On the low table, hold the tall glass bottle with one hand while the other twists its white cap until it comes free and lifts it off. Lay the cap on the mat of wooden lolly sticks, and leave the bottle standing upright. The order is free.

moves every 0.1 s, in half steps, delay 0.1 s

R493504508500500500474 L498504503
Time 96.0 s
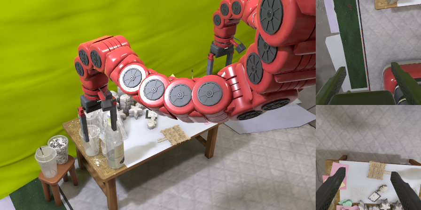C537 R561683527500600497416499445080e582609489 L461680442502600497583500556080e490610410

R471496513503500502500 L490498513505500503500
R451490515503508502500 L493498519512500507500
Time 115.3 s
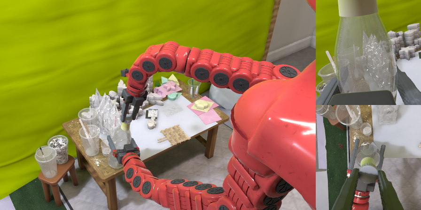C537 R476709495478597510586514549033e536637475 L464742509462508592592518536072e519715415

hold
hold
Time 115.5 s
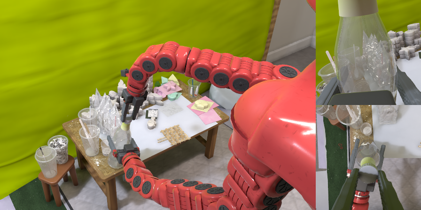C537 R476709495478597510586514549033e536638476 L464742509462508592592518536072e519715415

R498494503e514492496
R504484505e522494499 Le512498507
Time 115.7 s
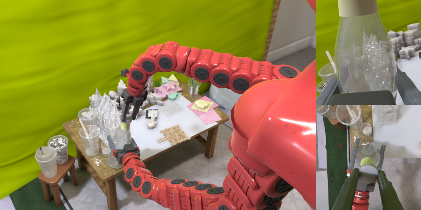C537 R476709495478597510586514549033e536638476 L464742509462508592592518536072e519715415

R517470519e533492510
R531460537
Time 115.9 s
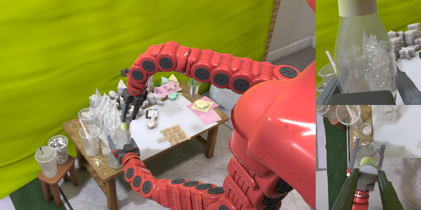C537 R476708495478597510586514549033e536638476 L464742509462508592592518536072e520715415

R551468567503502499500
R563486593505504499500
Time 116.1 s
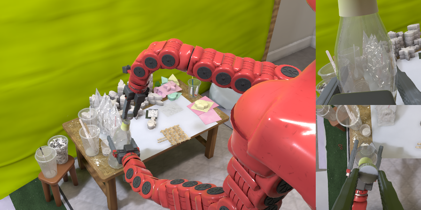C537 R478705497478597511586514549033e539637477 L464742508463508592592517536072e519715415

R571506616508504498500 L490508513499500497500
R576526624511506497500 L486510515500500493500
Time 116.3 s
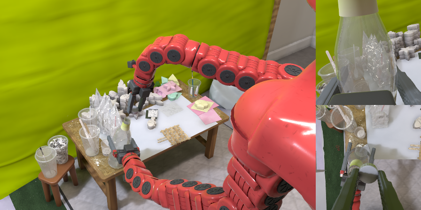C537 R483703503478597512586513548033e543637481 L464742508463508592592517536072e519715415

R582546621511506497500 L480512518497500489500e491490507
R585562611513506498500 L475514522495500485500e486488508
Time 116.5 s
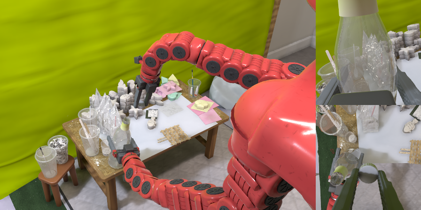C537 R489704512479597514587512548033e547638486 L464742509463509592592516536072e519714415

R590580595513506498500 L473516526491500481500e475478511
R594594581513506498500 L469518526489500479500e467474508
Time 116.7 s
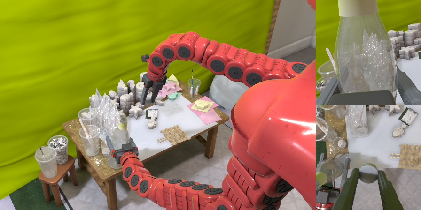C537 R495708521480596518588510546033e552640490 L463742509463511592593513535072e517714414

R595604563513506498500 L468522523490500478500
R593610550512506500500 L471526522489500479500
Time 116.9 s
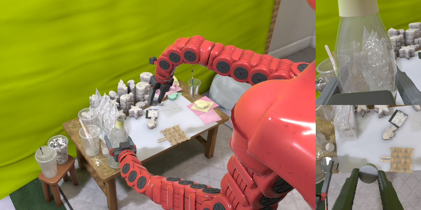C537 R502714527481596522589508545033e557643492 L461743510464515592593508535072e514712415

R586612539510504499500e568514503 L474526520491500483500
R578612532510504499508e545504499 L484522519492500486500
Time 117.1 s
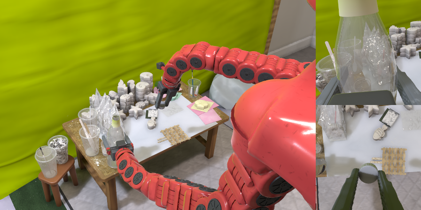C537 R510722532482595525590506544033e563646494 L458743511465520591594504535072e510711415

R573616534510506499500 L490522513
R566622537512508500500
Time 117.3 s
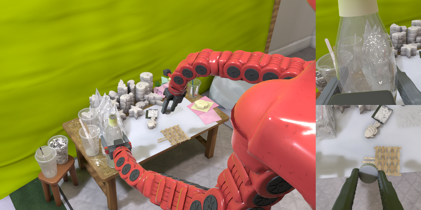C537 R516731534482594528590504544033e566648495 L457744512466523591594501535072e507709416

R555628540510506499500
R541632536
